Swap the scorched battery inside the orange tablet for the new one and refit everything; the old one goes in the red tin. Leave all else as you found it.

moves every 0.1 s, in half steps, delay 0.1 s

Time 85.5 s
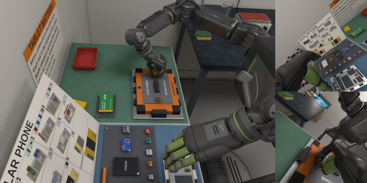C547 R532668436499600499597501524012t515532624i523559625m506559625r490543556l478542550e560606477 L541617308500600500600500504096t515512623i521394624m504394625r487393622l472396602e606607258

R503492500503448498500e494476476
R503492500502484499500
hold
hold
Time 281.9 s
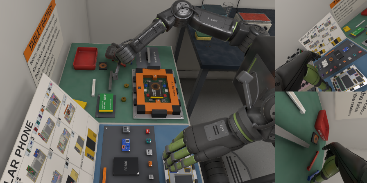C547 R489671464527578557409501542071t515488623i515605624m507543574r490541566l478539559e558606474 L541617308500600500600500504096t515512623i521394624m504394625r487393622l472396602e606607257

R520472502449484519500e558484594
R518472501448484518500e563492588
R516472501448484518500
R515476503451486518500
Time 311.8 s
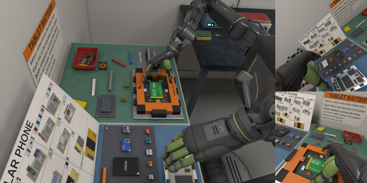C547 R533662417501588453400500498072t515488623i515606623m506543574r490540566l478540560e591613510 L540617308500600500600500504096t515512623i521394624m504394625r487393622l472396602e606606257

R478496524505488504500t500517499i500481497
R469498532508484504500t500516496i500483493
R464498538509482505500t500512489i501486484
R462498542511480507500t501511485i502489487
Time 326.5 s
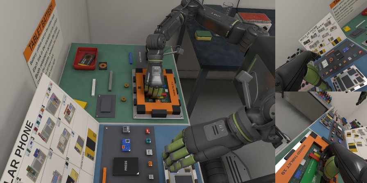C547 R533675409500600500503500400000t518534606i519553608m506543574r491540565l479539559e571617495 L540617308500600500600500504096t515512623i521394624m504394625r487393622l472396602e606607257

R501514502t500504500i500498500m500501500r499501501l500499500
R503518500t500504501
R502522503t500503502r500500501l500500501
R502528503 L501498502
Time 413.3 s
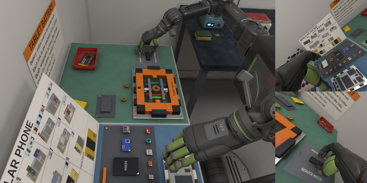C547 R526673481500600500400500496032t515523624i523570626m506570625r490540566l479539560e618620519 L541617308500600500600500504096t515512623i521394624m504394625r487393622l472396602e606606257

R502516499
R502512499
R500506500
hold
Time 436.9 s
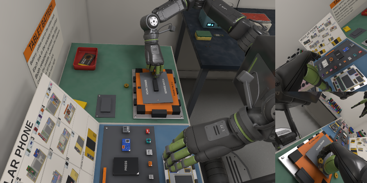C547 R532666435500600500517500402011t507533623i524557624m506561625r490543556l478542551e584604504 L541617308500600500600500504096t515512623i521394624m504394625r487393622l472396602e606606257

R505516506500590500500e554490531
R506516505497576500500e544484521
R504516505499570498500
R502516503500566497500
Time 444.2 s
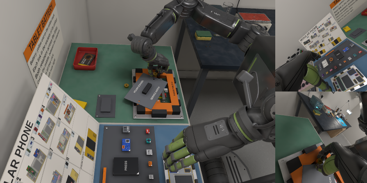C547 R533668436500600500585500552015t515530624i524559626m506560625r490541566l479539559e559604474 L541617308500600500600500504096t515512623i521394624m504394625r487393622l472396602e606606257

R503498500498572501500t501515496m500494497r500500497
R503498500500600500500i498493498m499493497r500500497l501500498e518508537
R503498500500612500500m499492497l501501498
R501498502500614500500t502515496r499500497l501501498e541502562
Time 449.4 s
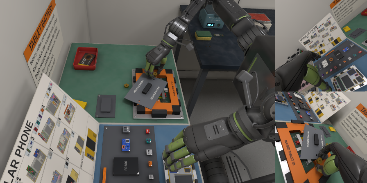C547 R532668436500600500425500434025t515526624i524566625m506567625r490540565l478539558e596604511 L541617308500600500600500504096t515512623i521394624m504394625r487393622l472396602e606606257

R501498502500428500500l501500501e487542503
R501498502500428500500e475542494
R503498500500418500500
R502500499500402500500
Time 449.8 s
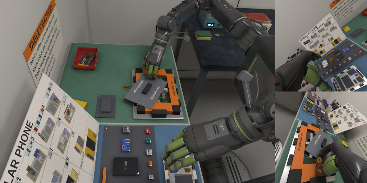C547 R532668436500600501470501405025t515526624i524566625m506567625r490540566l479539559e590612510 L540617308500600500600500504096t515512623i521394624m504394625r487393622l472396602e606606257

R502498496498394501500
R503498498498392501500
R503498500500392500500
R503498500501392502500e426500431
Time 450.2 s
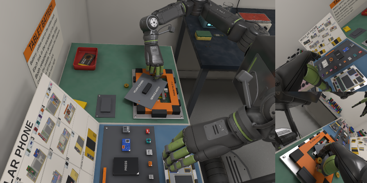C547 R532668436500600500547500412025t515526624i524566625m506567625r490540566l479539559e574615499 L540617308500600500600500504096t515512623i521394624m504394625r487393622l472396602e606606257

R504498499501392502500e435490429
R504498502501392502500e442486428
R502500503501392502500
R501498502501394502500e465466439
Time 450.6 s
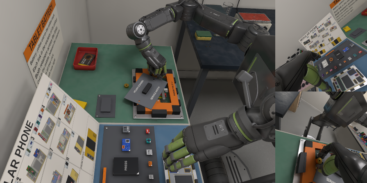C547 R533668435500600499597500474025t515526624i524566625m506567625r490540566l479539559e563614484 L540617308500600500600500504096t515512623i521394624m504394625r487393622l472396602e606606257

R501498502502392503500e473440440
R502496503502394503500e484440449
R502498503502426499500
R502498503502468499500
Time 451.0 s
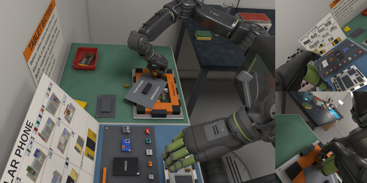C547 R533668435500600500587500550025t515526624i524566625m506567625r490540566l479539559e559603474 L540617308500600500600500504096t515512623i521394624m504394625r487393622l472396602e606606257

hold
hold
Rt500503500i500499500m500498500
Rt500506500i500496500m500495500
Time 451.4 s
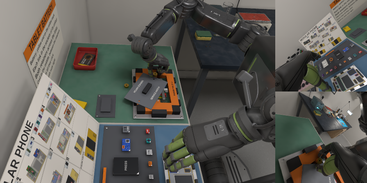C547 R533668436500600500583500556025t515526624i524566625m506567625r490540566l479539559e559603474 L540617308500600500600500504096t515512623i521394624m504394625r487393622l472396602e606606257

R501498502498502501500
Rt500502500i500496500m500495500
R501498502500502500500t500499500i500496500m500495500
R501498502500506500500i500496500m500495500
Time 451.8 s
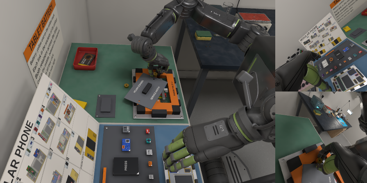C547 R533668436500600500584500555017t515530625i524562625m506562625r490540566l479539559e559603474 L540617308500600500600500504096t515512623i521394624m504394625r487393622l472396602e606606257

R501500502500520500500i500497500m500500499
R501500502500538500500t501509498i499497499m500497498e502500506
R501500502500570500500t502517495i499494497m500493496r500500497l500500497
R500498500500600500500e518508537
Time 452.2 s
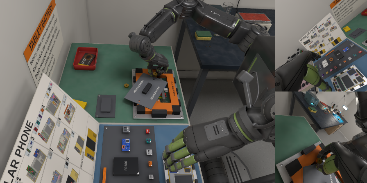C547 R533668436500600500594500535015t514531624i524560625m506560625r490540566l479539559e559604477 L540617308500600500600500504096t515512623i521394624m504394625r487393622l472396602e606606257

R503498500500612500500r500500497
R501498502498616501500t502513496r500500497l501501498e543502565
R501498502498616501500i498493498l501501498
R501498502500616500500r500500497l501501498e563500575
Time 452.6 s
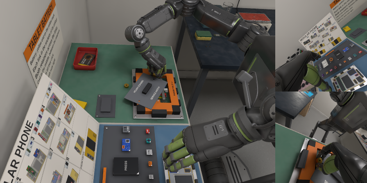C547 R532668436500600500588500452013t515532624i525560625m507560625r490540562l479540556e568605490 L540617308500600500600500504096t515512623i521394624m504394625r487393622l472396602e606606257

R501498502500614500500t502515496i498492498m499492497r500500497l500500498
R500498500500614500500t502517495m499491497l500500498e574496566
R500498500498610501500t502519494i498490497m499490496r500501498l500500498
R498498501498606501500t501515495i498492497m500492497r500501498l500501498e572488548
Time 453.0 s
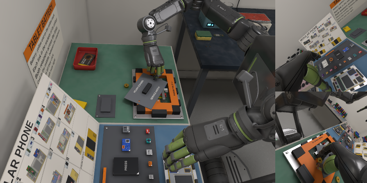C547 R532668436500600501520501402012t515532624i524560625m506559625r490540559l479540553e584605504 L541617308500600500600500504096t515512623i521394624m504394625r487393622l472396602e606606257

R500498500498592501500t501513496i498493497m500494497
R500498500498576501500t501515495i498492497m500493497r500501499
R498498501500568500500t501517494m499492496l500501499e529474508
R500498500499566498500t501516495r499502499
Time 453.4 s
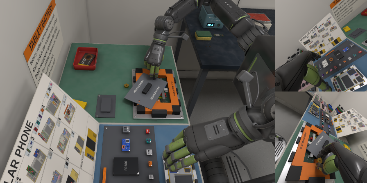C547 R532668436500600500456500410013t515532624i524560625m506559625r490541557l478541551e594600509 L541617308500600500600500504096t515512623i521394624m504394625r487393622l472396602e606606257

R500498500500562500500t501517494i498491497e512490503
R500498500500560500500t501516495m500493497e505514506
R498498501500562500500t501514496i499493498r500501499e496526505
R498498501500568500500t501513496i499494498m500494498e484530499
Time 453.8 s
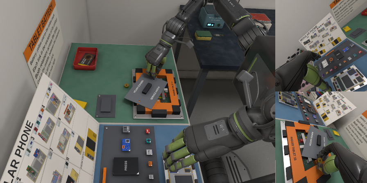C547 R533668436500600500420500440012t514532624i524560625m506559625r490542556l478542551e595602510 L541617308500600500600500504096t515512623i521394624m504394625r487393622l472396602e606606257

R500498503500578500500e471534495
R500498503500586500500t502515495i498493498m500493497e451530480
R500500503500596500500t502517494i498492497m500491496
R500500503500604500500t502519494i498491497
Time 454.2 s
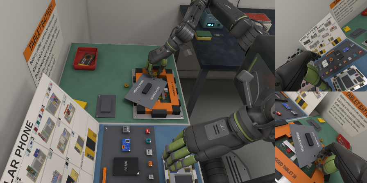C547 R532668436500600500400500496013t514532624i524560625m506559625r490543555l478542551e585607506 L541617308500600500600500504096t515512623i521394624m504394625r487393622l472396602e606606257

R500500503502610499500e409476421
R500500503502614499500e413474411
R501500502502618499500e426474411
R502500503502618499500e443456407
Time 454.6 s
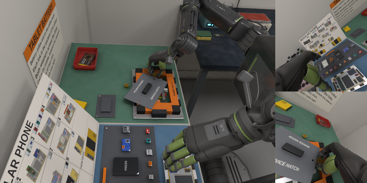C547 R532668436500600499431500572012t514532624i524559625m506559625r490543555l478542551e567602488 L540617308500600500600500504096t515512623i521394624m504394625r487393622l472396602e606606257

R502498503502616499500e461444411
R502498503502614499500e475450426
R502498503500582500500e486472453
R502498503499534498500
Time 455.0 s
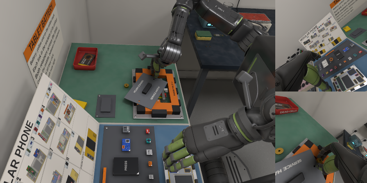C547 R532668436499600500507500600012t514532624i524559625m506559625r490543555l478542551e561592472 L540617307500600500600500504096t515512623i521394624m504394625r487393622l472396602e606606257

hold
R502498503500500500500t502513496i498494498m500494498
Rt502515495m500494497
hold
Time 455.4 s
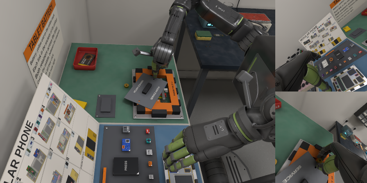C547 R532668436500600500515500599013t514532624i524560625m506559625r490543555l478542551e561592472 L540617308500600500600500504096t515512623i521394624m504394625r487393622l472396602e606606257

Rt501507498i500497499m500497499
Rt500499500i501500500m500501500
R502498503500488500500t500497500i500502500m500503500
R502498503500474500500t500496500i500504500m500505500
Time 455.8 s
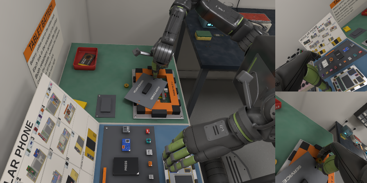C547 R533668436500600500511500599016t514530624i524561625m506560625r490543555l478542551e561592472 L540617308500600500600500504096t515512623i521394624m504394625r487393622l472396602e606606257

R501500502498446501500t500496500i499506500m500507500r500499502l500499501
R501500502498414501500m500505500r500498506l501498505e525486536
R502498503500396500500t501499500r500499504l500498504
R501496502500394500500r500499507l501498506
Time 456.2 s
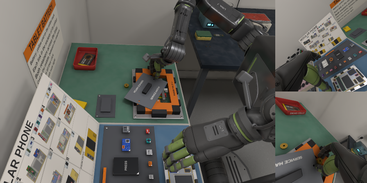C547 R532668436500600500454500589026t514526624i523566625m506567625r490541560l478540554e566590480 L540617308500600500600500504096t515512623i521394624m504394625r487393622l472396602e606606257

R501498502500394500500e554504577
R501500502500392500500t500501500r500499505l501499504e565530591
R500498500498394501500r500500502
R501498502498394501500
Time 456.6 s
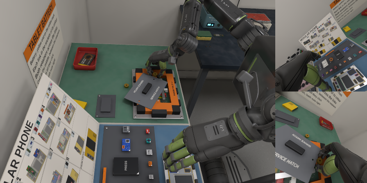C547 R532668436500600500404500528025t515527624i523567625m506567625r490540565l479539559e580596498 L540617308500600500600500504096t515512623i521394624m504394625r487393622l472396602e606606257

R501498502498402501500
R501498502498414501500e561528546
R498498501500420500500
R498498501500426500500
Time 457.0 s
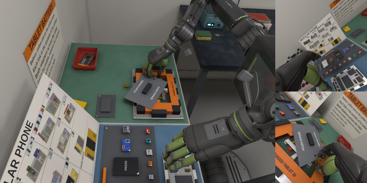C547 R532668436501600501408501460025t515527624i523567625m506567625r490540566l479539559e593602509 L541617308500600500600500504096t515512623i521394624m504394625r487393622l472396602e606606257

R498498501498432501500
R500496500498434501500e507526509
R501498502500432500500e498536507
R501500502500428500500e484538499
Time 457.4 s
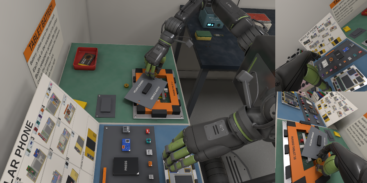C547 R532668436501600500440501420025t515527624i523567625m506567625r490540566l479539559e595607511 L541617308500600500600500504096t515512623i521394624m504394625r487393622l472396602e606606257

R500498500500426503500e474536492
R502498499501416502500e459536483
R504498499500402500500
R503498498500394500500
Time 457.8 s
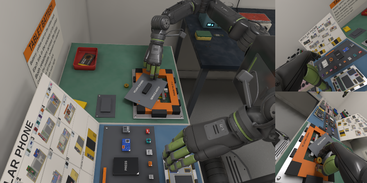C547 R532668436500600500500500400025t515527624i523567625m506567625r490540566l479539559e586614507 L541617308500600500600500504096t515512623i521394624m504394625r487393622l472396602e606606257

R502498499500392500500
R502498499500392500500e427502438
R503498500500392500500
R504498502501392502500e439484431
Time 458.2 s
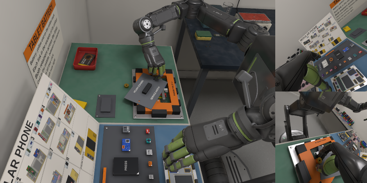C547 R532668436500600499573499431025t515527624i523567625m506567625r490540566l479539559e570616495 L540617308500600500600500504096t515512623i521394624m504394625r487393622l472396602e606606257

R503498500501392502500
R503498500501392502500e453482433
R501500502501392502500e463458435
R501498504502392503500e476440443
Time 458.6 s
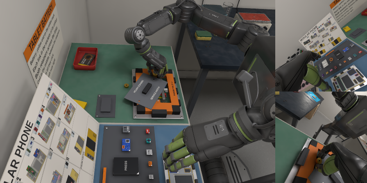C547 R533668435500600499600500507025t515527624i523567625m506567625r490540566l479539559e561610480 L540617308500600500600500504096t515512623i521394624m504394625r487393622l472396602e606606257

R502496503501396502500e484450454
R502496503502430499500
R501498502500474500500
hold
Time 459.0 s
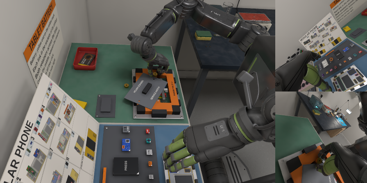C547 R533668436500600500583500555025t515527624i523567625m506567625r490540566l479539559e558604474 L541617307500600500600500504096t515512623i521394624m504394625r487393622l472396602e606606257

hold
Rt500504500i500497500m500497500
Rt500505500i500496500m500496500
Rt500505500i500496500
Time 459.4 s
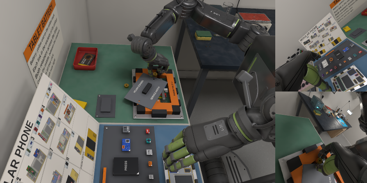C547 R533668436500600500583500555020t515529624i523564625m506565625r490540566l479539559e558604474 L540617308500600500600500504096t515512623i521394624m504394625r487393622l472396602e606606257

Rt500499500i500496500m500496500
R502498503500502500500t500499499i500496500m500496500
R502498503500506500500i500501500m500496500
R501498502500520500500i500501500m500496500
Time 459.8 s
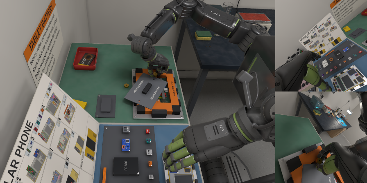C547 R533668436500600500585500553017t515529624i524561625m506560625r490540566l479539559e559604475 L540617308500600500600500504096t515512623i521394624m504394625r487393622l472396602e606606257

R501498502500538500500m500496500e502502506
R501498502500570500500t501507499i500495499m500497499
R500498500500600503500t501513497i499492498m500495497r500500497l500500498e518506537
R501500502500614500500t502515496i499492498m500493496l501500497
